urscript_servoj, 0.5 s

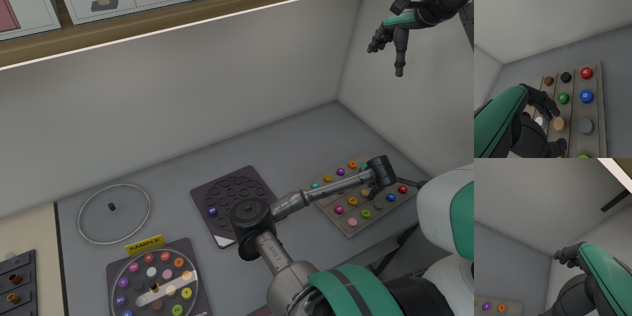R joints 104 22 -42 80 51 -114 36, 570 -133 424, 0 0 -100, 100 0 0, 96, tips 15 -12 123, 21 106 124, 4 106 125, -13 107 122, -28 104 102. L joints 77 16 -81 108 43 -75 50, 429 -128 68, 0 1 -100, -76 65 0, 34, tips 15 -22 124, 24 -71 125, 7 -72 125, -10 -40 66, -22 -39 59. Torso joints 224. Base. Camera -14 377 821, 66 -14 -73, -24 -97 -3
servoj([1.8133, 0.3792, -0.7283, 1.3890, 0.8946, -1.9941, 0.6350]) # right
rq_move(0) # right
set_thumb([0.015, -0.012, 0.123]) # right
set_index([0.021, 0.106, 0.124]) # right
set_middle([0.004, 0.106, 0.125]) # right
set_ring([-0.013, 0.107, 0.122]) # right
set_little([-0.028, 0.104, 0.102]) # right
servoj([1.3474, 0.2822, -1.4060, 1.8891, 0.7572, -1.3071, 0.8742]) # left
rq_move(164) # left
set_thumb([0.015, -0.022, 0.124]) # left
set_index([0.024, -0.071, 0.125]) # left
set_middle([0.007, -0.072, 0.125]) # left
set_ring([-0.010, -0.040, 0.066]) # left
set_little([-0.022, -0.039, 0.059]) # left
set_torso([0.224])
set_base([0.000, 0.000, 0.0000])

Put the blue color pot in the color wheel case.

servoj([1.8123, 0.3790, -0.7283, 1.3898, 0.8946, -1.9937, 0.6357]) # right
servoj([1.3225, 0.0487, -1.4484, 1.6965, 0.6749, -1.3084, 0.9253]) # left
set_ring([-0.010, -0.041, 0.066]) # left
